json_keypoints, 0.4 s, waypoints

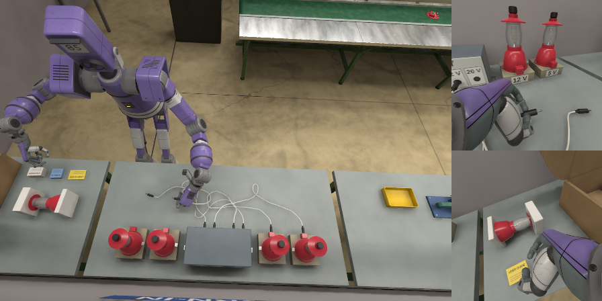R 341 -369 172, -2 70 -72, 74 -47 -48, 11, tips 17 28 106, 17 66 108, 6 43 74, -10 40 66. L 486 288 42, -12 -55 -82, -99 12 6, 1, tips 18 -34 106, 19 -56 108, 6 -44 65, -10 -41 58. Base. Camera 833 515 1254, -48 1 -88, -3 100 3
{"right": {"points": [343.8, -452.9, 258.0, 329.9, -362.0, 179.4, 353.0, -376.8, 164.4], "thumb": [17.1, 28.2, 106.2], "index": [17.4, 65.8, 107.6], "middle": [6.3, 43.2, 73.7], "ring": [-10.1, 40.2, 65.6]}, "left": {"points": [500.1, 354.6, 141.4, 475.7, 289.4, 43.1, 496.1, 286.9, 41.9], "thumb": [17.5, -34.2, 106.4], "index": [18.9, -56.1, 108.3], "middle": [6.5, -43.7, 65.1], "ring": [-10.4, -41.1, 58.0]}, "base": [0.0, 0.0, 0.000]}

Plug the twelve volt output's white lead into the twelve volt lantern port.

{"right": {"points": [344.2, -453.3, 257.7, 330.3, -362.3, 179.1, 354.1, -377.8, 163.6], "thumb": [16.9, 27.5, 106.0], "index": [17.2, 65.5, 107.5], "middle": [6.3, 43.5, 73.0], "ring": [-10.2, 40.5, 65.1]}, "left": {"points": [490.5, 350.2, 154.8, 480.9, 279.6, 57.6, 501.8, 283.5, 55.1], "thumb": [18.5, -41.8, 102.7], "index": [20.3, -48.5, 103.7], "middle": [6.5, -44.6, 63.2], "ring": [-10.3, -41.5, 57.1]}}
